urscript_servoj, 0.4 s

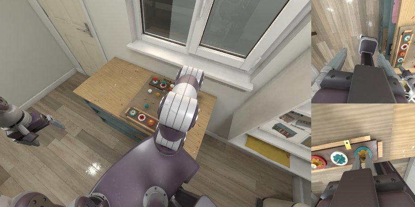R joints 65 3 86 103 -1 -12 8, 122 -321 77, 0 0 -100, -95 -31 0, 16. L joints -2 14 0 110 0 55 2, 414 177 395, 0 0 -100, 0 -100 0, 94. Torso joints 802. Base. Head -43 57. Camera -8 -48 885, 40 -37 -84, -68 -73 0
servoj([1.1369, 0.0523, 1.4960, 1.7998, -0.0099, -0.2054, 0.1326]) # right
rq_move(212) # right
servoj([-0.0324, 0.2485, 0.0033, 1.9273, 0.0003, 0.9635, 0.0320]) # left
rq_move(0) # left
set_torso([0.802])
set_base([0.000, 0.000, 0.0000])
set_head([-0.7452, 1.0006])

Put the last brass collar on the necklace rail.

servoj([1.1393, 0.1382, 1.4621, 1.7925, -0.0118, -0.2494, 0.1316]) # right
rq_move(228) # right
servoj([-0.0322, 0.2474, 0.0016, 1.9256, 0.0002, 0.9679, 0.0321]) # left
set_torso([0.801])
